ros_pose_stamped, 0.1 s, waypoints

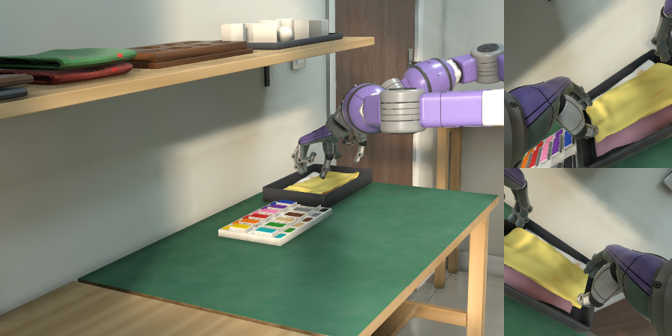R 696 -95 84, 14 1 -99, 99 2 14, 43, tips 15 18 124, 24 76 125, 6 76 125, -10 40 66. L 703 99 84, 14 0 -99, -99 -2 -14, 42, tips 15 -19 124, 24 -75 126, 6 -75 126, -10 -40 66. Base. Camera -200 1772 544, 53 -81 -23, -84 -54 -3
right_pose: {position: {x: 0.6961, y: -0.0945, z: 0.0840}, orientation: {x: 0.699, y: 0.712, z: 0.053, w: 0.048}}
right_gripper: {position: 0.0429}
right_thumb: {thumb_x: 0.0146, thumb_y: 0.0179, thumb_z: 0.1242}
right_index: {index_x: 0.0238, index_y: 0.0758, index_z: 0.1252}
right_middle: {middle_x: 0.0064, middle_y: 0.0758, middle_z: 0.1251}
right_ring: {ring_x: -0.0099, ring_y: 0.0405, ring_z: 0.0662}
left_pose: {position: {x: 0.7029, y: 0.0994, z: 0.0835}, orientation: {x: -0.712, y: 0.699, z: -0.052, w: 0.050}}
left_gripper: {position: 0.0415}
left_thumb: {thumb_x: 0.0145, thumb_y: -0.0186, thumb_z: 0.1244}
left_index: {index_x: 0.0238, index_y: -0.0748, index_z: 0.1255}
left_middle: {middle_x: 0.0063, middle_y: -0.0755, middle_z: 0.1257}
left_ring: {ring_x: -0.0100, ring_y: -0.0402, ring_z: 0.0663}
base: {forward: 0.0000, left: 0.0000, turn_left: 0.000}

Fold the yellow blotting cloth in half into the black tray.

right_pose: {position: {x: 0.7099, y: -0.0975, z: 0.1040}, orientation: {x: 0.697, y: 0.712, z: 0.058, w: 0.057}}
right_gripper: {position: 0.0505}
right_thumb: {thumb_x: 0.0146, thumb_y: 0.0119, thumb_z: 0.1242}
right_index: {index_x: 0.0238, index_y: 0.0808, index_z: 0.1252}
right_middle: {middle_x: 0.0064, middle_y: 0.0818, middle_z: 0.1251}
right_ring: {ring_x: -0.0099, ring_y: 0.0401, ring_z: 0.0657}
left_pose: {position: {x: 0.7113, y: 0.1048, z: 0.1035}, orientation: {x: -0.712, y: 0.697, z: -0.056, w: 0.055}}
left_gripper: {position: 0.0490}
left_thumb: {thumb_x: 0.0145, thumb_y: -0.0126, thumb_z: 0.1244}
left_index: {index_x: 0.0238, index_y: -0.0808, index_z: 0.1255}
left_middle: {middle_x: 0.0063, middle_y: -0.0815, middle_z: 0.1257}
left_ring: {ring_x: -0.0100, ring_y: -0.0398, ring_z: 0.0665}
base: {forward: 0.0000, left: 0.0005, turn_left: 0.000}
